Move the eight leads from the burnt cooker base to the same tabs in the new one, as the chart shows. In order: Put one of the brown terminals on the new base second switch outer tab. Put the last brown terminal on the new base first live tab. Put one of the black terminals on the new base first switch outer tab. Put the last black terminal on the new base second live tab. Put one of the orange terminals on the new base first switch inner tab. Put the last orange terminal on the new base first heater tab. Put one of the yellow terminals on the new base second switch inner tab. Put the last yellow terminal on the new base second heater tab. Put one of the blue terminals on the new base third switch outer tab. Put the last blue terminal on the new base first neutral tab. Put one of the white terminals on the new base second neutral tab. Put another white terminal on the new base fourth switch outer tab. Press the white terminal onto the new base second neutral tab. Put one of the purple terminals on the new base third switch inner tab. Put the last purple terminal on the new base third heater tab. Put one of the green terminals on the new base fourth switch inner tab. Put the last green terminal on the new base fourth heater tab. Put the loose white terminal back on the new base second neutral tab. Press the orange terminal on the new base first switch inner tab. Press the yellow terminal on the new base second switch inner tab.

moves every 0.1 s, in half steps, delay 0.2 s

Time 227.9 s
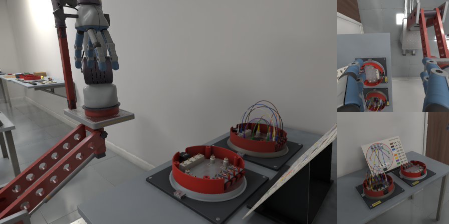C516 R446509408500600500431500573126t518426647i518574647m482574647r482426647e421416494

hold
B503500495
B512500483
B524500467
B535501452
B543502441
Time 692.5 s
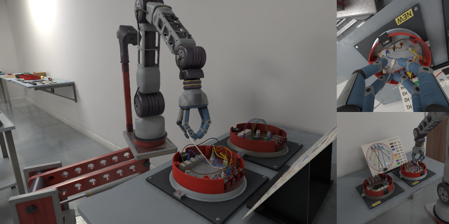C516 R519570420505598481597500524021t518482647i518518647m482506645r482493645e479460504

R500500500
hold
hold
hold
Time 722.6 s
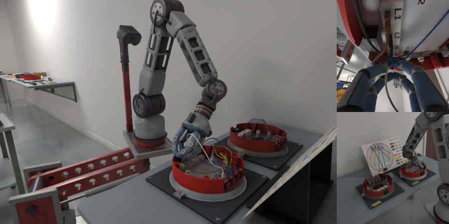C516 R506584415451574454567499426000t518491644i518504644m482504647r482495646e497466489

Rt500498500
Rt500501500i500501500
hold
hold
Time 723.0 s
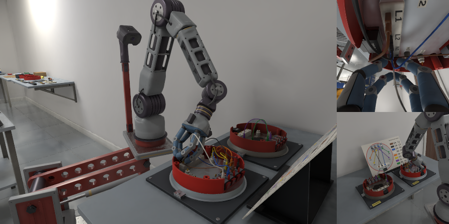C516 R506585415450574454567499426018t518482647i518517647m482504647r482495646e497466489

hold
hold
hold
hold
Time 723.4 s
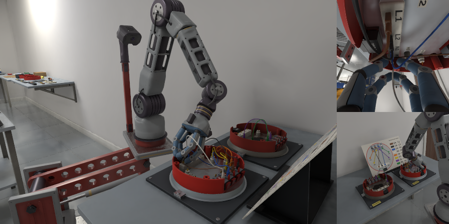C516 R506585415450574454567499426017t519484647i518516646m482504647r482495646e497466489

R500502502502498498500
R503504504502496498500
R503506506504494497500
R503506506504494497500
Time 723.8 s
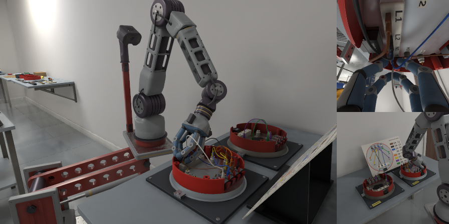C516 R507585415452575454568499426017t519484647i518516646m482504647r482495646e497465489

hold
hold
hold
Rt500508500i500492500
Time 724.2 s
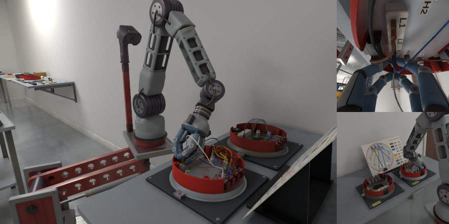C516 R507586416454576454570499429017t518484647i518516646m482504647r482495646e496465490

hold
hold
Ri500496500
Rt500505499i500494499
Rt500507498i500492499
